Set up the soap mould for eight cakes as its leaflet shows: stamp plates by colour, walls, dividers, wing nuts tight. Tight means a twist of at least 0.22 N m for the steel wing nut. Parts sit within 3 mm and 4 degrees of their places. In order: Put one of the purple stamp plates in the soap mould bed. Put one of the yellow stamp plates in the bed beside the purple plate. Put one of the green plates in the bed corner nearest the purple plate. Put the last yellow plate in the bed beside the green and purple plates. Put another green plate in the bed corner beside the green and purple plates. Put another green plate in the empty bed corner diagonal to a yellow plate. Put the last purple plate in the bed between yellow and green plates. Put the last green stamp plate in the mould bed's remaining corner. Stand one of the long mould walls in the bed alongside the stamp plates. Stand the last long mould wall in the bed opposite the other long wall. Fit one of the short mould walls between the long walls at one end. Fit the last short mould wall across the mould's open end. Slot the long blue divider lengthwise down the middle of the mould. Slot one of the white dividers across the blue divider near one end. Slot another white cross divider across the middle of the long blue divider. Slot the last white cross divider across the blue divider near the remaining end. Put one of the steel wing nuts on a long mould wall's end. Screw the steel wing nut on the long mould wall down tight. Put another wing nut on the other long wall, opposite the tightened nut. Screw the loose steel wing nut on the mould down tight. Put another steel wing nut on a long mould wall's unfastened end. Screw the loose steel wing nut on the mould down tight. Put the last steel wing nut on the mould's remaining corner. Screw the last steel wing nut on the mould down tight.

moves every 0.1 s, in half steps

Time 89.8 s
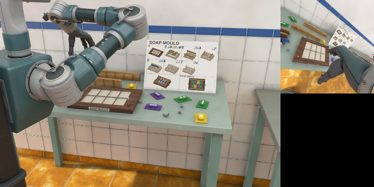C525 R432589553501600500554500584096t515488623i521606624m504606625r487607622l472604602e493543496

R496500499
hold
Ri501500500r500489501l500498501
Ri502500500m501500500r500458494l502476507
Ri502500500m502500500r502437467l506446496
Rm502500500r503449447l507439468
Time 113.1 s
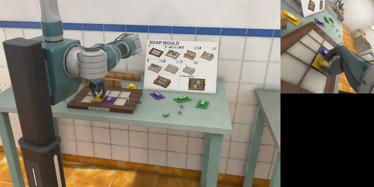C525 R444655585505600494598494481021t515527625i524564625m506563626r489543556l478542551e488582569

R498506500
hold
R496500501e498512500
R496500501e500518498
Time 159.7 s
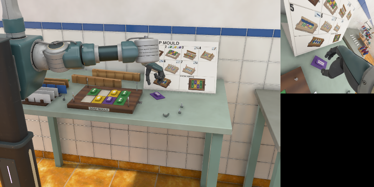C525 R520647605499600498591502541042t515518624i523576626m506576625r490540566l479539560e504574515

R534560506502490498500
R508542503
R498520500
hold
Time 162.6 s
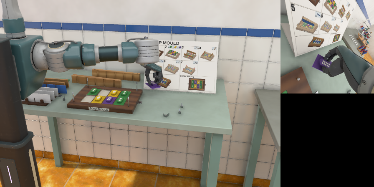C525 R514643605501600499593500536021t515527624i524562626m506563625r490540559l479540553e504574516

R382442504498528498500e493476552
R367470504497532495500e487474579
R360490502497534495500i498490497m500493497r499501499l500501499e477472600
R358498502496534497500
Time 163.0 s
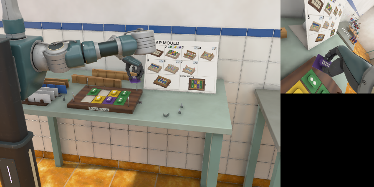C525 R488637606504600498599497514021t515527624i524562626m506563625r490541557l478541552e502569531

R358500502496534497500
R356504502496534497500r500501499l500501499e442490624
R358512502496534497500e426474625
R368526502496532497500e415470617
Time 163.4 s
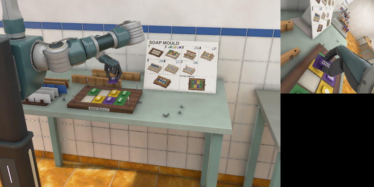C525 R459639607506600496599494490021t516527624i524562626m506563625r490542556l478542551e490565556

R400552501496526499500e428500591
R435576499498518500500
R470570497
R488546498
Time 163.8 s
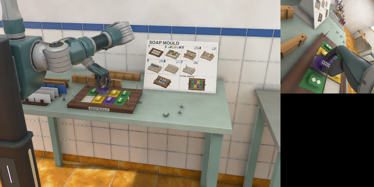C525 R448652607506600494598493480021t516527624i524562626m506563625r490542556l478542551e478569571

R496520497
hold
hold
hold
hold
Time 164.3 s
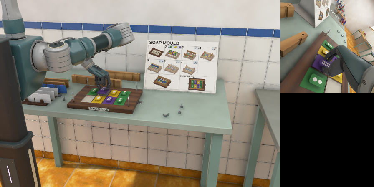C525 R448654607506600494598493480021t516527624i524562626m506563625r490542556l478542551e478571571

R500502500500506500500
R502506502500510500500
R502510500
R498508500
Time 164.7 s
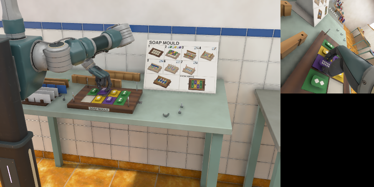C525 R449655607505600494597493476021t516527624i524562626m506563625r490542556l478542551e478572572

R496504499
R496500501
R496500501
R496500501
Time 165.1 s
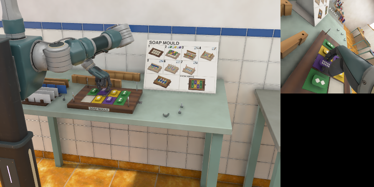C525 R448656607505600494597493476021t515527624i524563626m506563625r490542556l478542551e477572572

R496502501
R498506500504500503500
R500508498507500505500
R501508496511500508500
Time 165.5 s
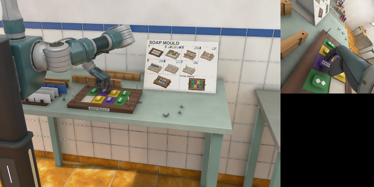C525 R448657607503600497597496475021t515527624i524563626m506564625r490542556l478542551e478573571

R501504496509500508500
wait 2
Rt502513497i499492498m500494498r500501500
Rt501504499i500497499m500498499
Rt500499500i500501500m500501500r500499500
Rt500499500i500502500m500501500r500499500
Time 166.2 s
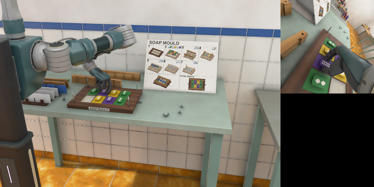C525 R449658607500600500597500475023t515525625i524563626m506565625r490542556l478542551e480573569

Rt500498500i500502500m500502500
Rt500498500i500503500m500502500
Rt500496500i500504500m500504500
Rt500498500i500505500m500503500
hold
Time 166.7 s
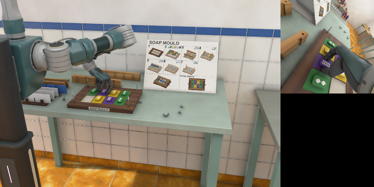C525 R448658607500600500597500475031t515522625i524568625m506569625r490542556l478542551e480573569

Ri500503500
R498498498t500498500i500507500m500502500r500500502l500499501
R498486498t500495500i500511500m500507500r500500504l500498504
R496470499r500499503l501498506
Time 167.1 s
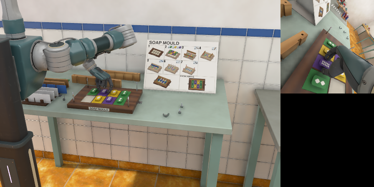C525 R449656607500600500597500475040t514520625i524577625m506573625r490542559l478541553e481572569

R487444504500494500500i500502500r500499506l500499504
R475426514500486500500i500498500l500500502
R447432536500468500500r500499504l500500502
R422456554500448498500r500500502
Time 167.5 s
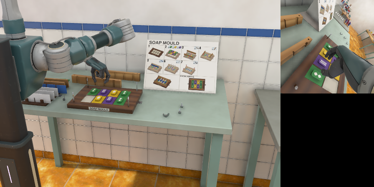C525 R441643613500600500600500492044t514517625i524576625m506576625r490540564l478540557e479566570

R405478567500438498500i500499500r500500502e439476548
R403492569500436500500l501500501
R403498569500436500500
R405498569502436500500
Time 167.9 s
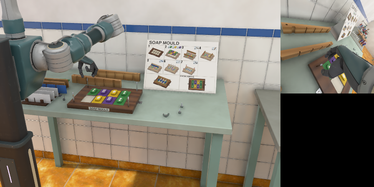C525 R421641628501600499593500537043t514517625i524576625m506576625r490540566l479540558e465562580

R403498569502434500500l500499501
R403500569502434502500
R403500569502436502500
R403498569502436502500
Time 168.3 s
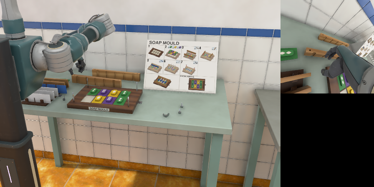C525 R401641643500600499566501575043t514517625i524576625m506576625r490540566l478539559e454563586

R403498569502434500500
R405500571502434500500
R405506571502436502500
R410516566502438502500
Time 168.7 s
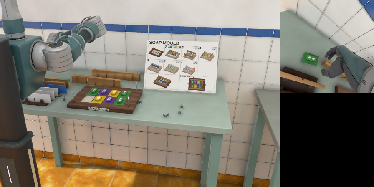C525 R381642658501600498524502597043t514517625i524576625m506576625r490540566l478539559e444566591

R430540551502452502500
R456562533502470502500
R479560515502486502500
R493542503
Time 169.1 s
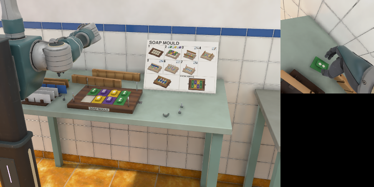C525 R373653664501600498504502600043t514517625i524576625m506576625r490540566l478539559e436575593

R500522498
hold
R500500498502500500500
hold
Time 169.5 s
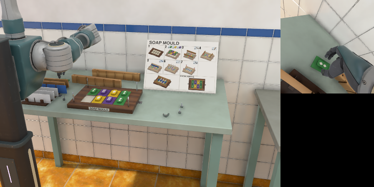C525 R373655664500600499504501600043t514517625i524576625m506576625r490540566l478539559e436576593

hold
R500514498
R502528498
R500534498
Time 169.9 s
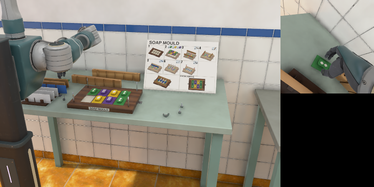C525 R374659664500600499504501600043t514517625i524576625m506576625r490540566l478539559e436578593

R500530498t501503500i500497500m500497500
R500518498500502498500t501506500i500495500m500495500
Ri500495500m500495500
R496500497500500500500t500505500i500495500m500495500
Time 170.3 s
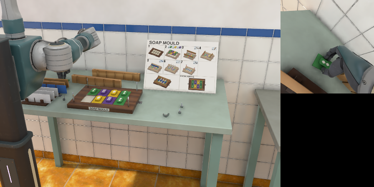C525 R374662664501600499505501600033t515523625i524571625m506571625r490540566l478539559e435580594

Rt500505500i500495500m500495500
Ri500495500m500495500
Rt500505500i500494500m500495500
Rt500505500i500494500m500495500
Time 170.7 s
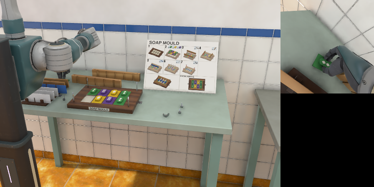C525 R374662664500600499505501600024t515527625i524565626m506566626r490540566l478539559e435581594

Rt499500500i500499500m500498500
Rt500507498i499497499m500498499
Rt501513496i499495498m500496498r500500497l501501498
Rt502518495i499492498m500493497
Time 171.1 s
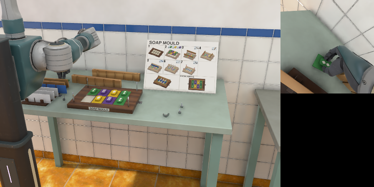C525 R374662664500600499505501600022t515528624i524565626m506565625r490540564l479539558e435581594

R498496498r500500497l501501497
R498486498i499491498m499492497r500500497
R501470496500502500500i498491497r500500497l500500498
R504444490500506500500r500500497l500500498
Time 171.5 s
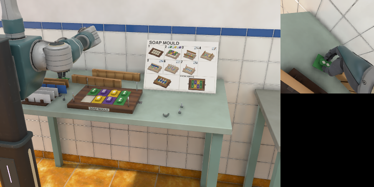C525 R374658663500600499506501600021t515528624i524564626m506564625r490540561l479540555e436579594

R511422482500512500500
R530416456500526498500r500501497l500501498
R546424431500542498500e540432482
R560450413500556498500
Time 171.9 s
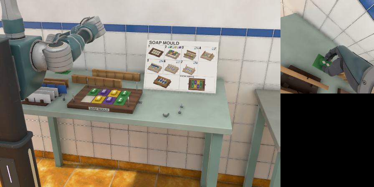C525 R381642653500600500528500596021t515528624i523564625m506564625r490541558l479541553e442566591

R567478404501562496500r499501498l500501498
R570496400499564496500
R570500400499566496500
R570502400499566496500r500501499l500500499
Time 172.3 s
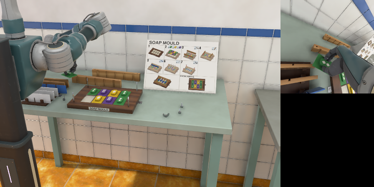C525 R396640633502600501568498573021t515528624i523564625m506564625r490542556l478542551e450561588

R570502400499566496500
R568502400499566496500e529494487
R568502400497566495500e521480485
R567502402497566495500e515464482
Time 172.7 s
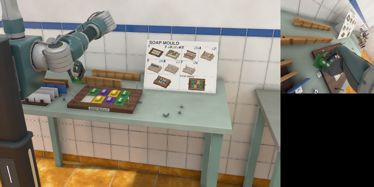C525 R411640612504600499594496534021t515528624i523564625m506564625r490542556l478542551e456559585

R567504402497566495500e526470478
R569508402497566495500e543494475
R569518406494564497500e553514473
R553542426496550497500
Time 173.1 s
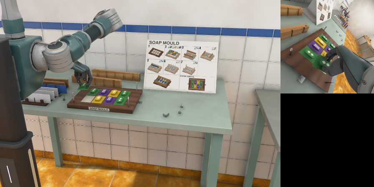C525 R426643593505600496599494490021t515528624i523564625m506564625r490542556l478542551e464556579

R533564451496532497500
R512560476496516497500
R501540492
R498518498
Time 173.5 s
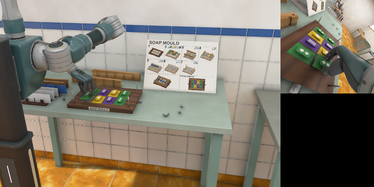C525 R429653588506600494598493480021t515528624i523564625m506564625r490542556l478542551e466564580

hold
hold
hold
R498504500502502500500
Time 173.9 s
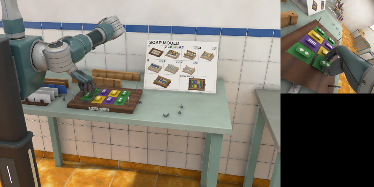C525 R429654588506600494598493480021t515528624i523564625m506564625r490542556l478542551e466565580

R500508502
R500510500500502500500t500516495r500501500
R500508500
R498504500
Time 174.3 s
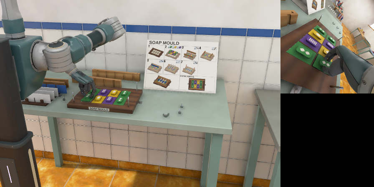C525 R429656588506600494597493478021t514528624i523564625m506564625r490543556l478542551e466566580

R496500501
R494500501
hold
R498504500502500500500
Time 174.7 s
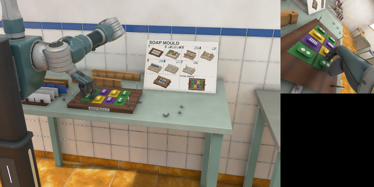C525 R429656589506600494597493478021t514528624i523564625m506564625r490543556l478542551e466566580

R498506500504500503500
R501506496507500505500
R501506496511500508500
R501504496507500507500
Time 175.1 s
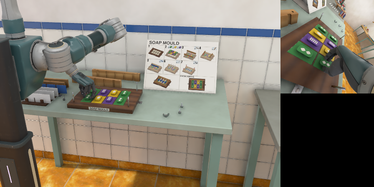C525 R429657589501600500598499478021t514528624i523564625m506564625r490543556l478542551e468567579

Rt502516496m500492497
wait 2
Rt501508498i500496499m500496499
Rt500500499i500499500m499500500
Rt500499500i500501500m500501500
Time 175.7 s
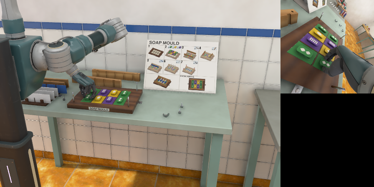C525 R429657588500600499598499478023t514527624i523564625m506565625r490543556l478542551e469567578

Rt500499500i500502500m500502500
Rt500499500i500503500m500502500
Rt500498500i500503500m500503500
hold
hold
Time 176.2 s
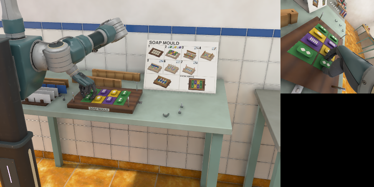C525 R429658589500600499598499478029t514524624i523568625m506569625r490543556l478542551e469567578

R496492497t500496500i500505500m500505500r500499502l500499501
R496480497t501493500i500508500m500508500r500500504l501497503
R499458504502498500500r500499505l500499504
R504432515502492500500r500497505l501499503
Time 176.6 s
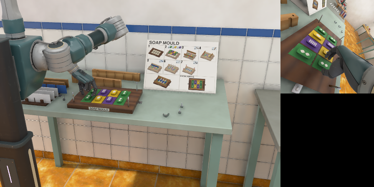C525 R429651589500600500598500479042t515518624i523575625m506576625r490542560l478540554e470564577

R513424541500480500500r500497504l500501504
R523438577500462500500r500498503l501499504
R535462605500448500500m501500500r500500502l501499504e514466476
R539482616500440498500r500500502
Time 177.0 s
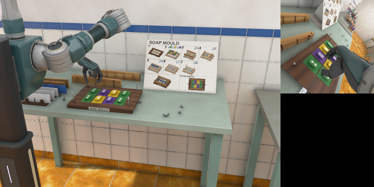C525 R435640607500600499600501508044t515517624i523576625m506577625r490540564l479539559e474555571

R540494621502438498500l500500501
R540498622502438500500r500501501
R542498623502438500500
R542498623502438498500e512508492
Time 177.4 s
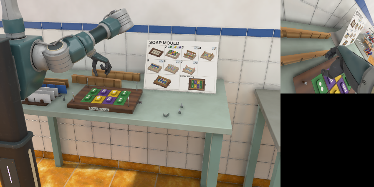C525 R444640632499600498586501551044t515517624i523576625m507577625r490540566l479539559e477555569

R542498623504438499500e507512497
R540498622504438501500e504518503
R540500621502440500500
R540498622502440500500
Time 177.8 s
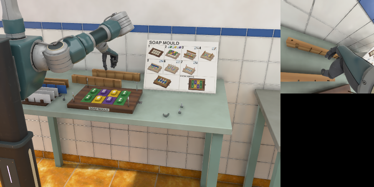C525 R453640658500600497556502583044t515517624i523576625m507577625r490541566l479539559e477558570

R536506612504444501500
R531522591504454499500
R518534560504468499500
R507536528
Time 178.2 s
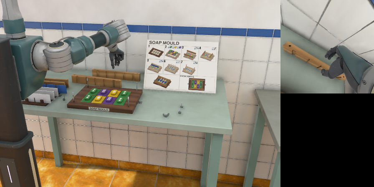C525 R459645675500600498530502595044t515517624i523576625m507577625r490541566l479539559e473568576

R499526506
R496514497502500500500
hold
hold
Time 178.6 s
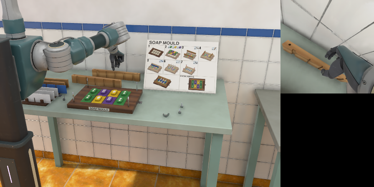C525 R459648676500600499529501596044t515517624i523576625m507577625r490541566l479539559e472570576

hold
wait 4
R497508495
R499520496
R499534496
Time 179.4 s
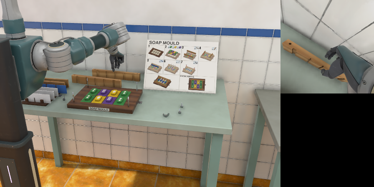C525 R459650675500600499529501596044t515517624i523576625m507577625r490541566l479539559e472571576

R498540498500500498500
R496534497
R496524497t500503500i500497500m500497500
R498512498500500500500t500505500i500495500m500495500
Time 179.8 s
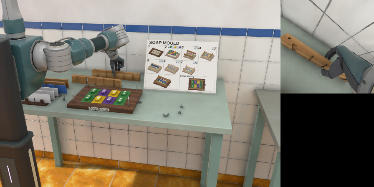C525 R459657675501600499529501596043t515518624i523576625m507576625r490541566l479539559e471575578

Rm500495500
Rt500504500i500495500m500495500
Rt500504500i500495500m500495500
R496498497i500495500m500495500
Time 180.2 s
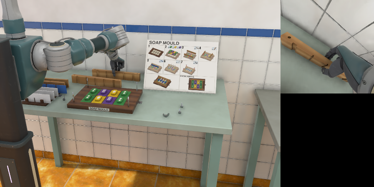C525 R459658675500600499529501596031t515523624i523569625m507569625r490541566l479539559e471576578

Rt500504500i500495500m500495500
Rt500504500i500495500m500495500
Rt500504500i500497500m500495500
Rt500504500i500501500m499500500
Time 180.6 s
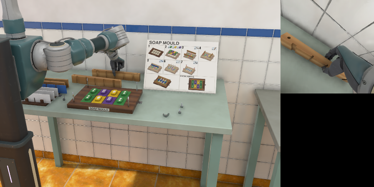C525 R459658675500600499529501596022t515527624i523564626m507564626r490541566l479539559e471576578

Rt500501500i500498500m500499500
Rt500506498i500494498m500495498r500500499l500500499
Rt501512497i499491498m500491497r500500497l501500497
Rt502517495i499491497m499490496
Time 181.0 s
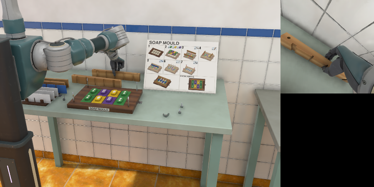C525 R459658675500600499529501596019t515528624i524563625m507563625r490541564l479539558e471576578

R496496497r500500497l501501497
R496484497t502517495i499491498r500500497l501500498
R497466495l500500498
R497438491r500500497l500500498e507464493
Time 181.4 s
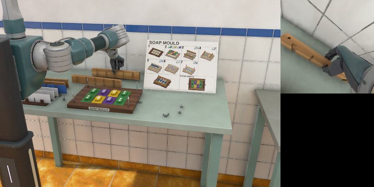C525 R459654675500600498529501596019t515529624i524562626m506563625r490540561l479539555e472574577

R497414483l500500498
R496398463500498500500
R496396438r500501498l500501498
R497414410500496500500
